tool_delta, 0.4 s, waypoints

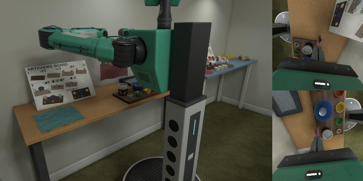R -89 261 1359, 0 100 0, 61 0 -79, 2. L -236 260 1242, 0 100 0, -62 0 78, 2. Base. Camera 523, 0 35 94, 100 1 0

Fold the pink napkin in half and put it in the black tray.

R554473501500500500501 L445526500500499500498 B500500500
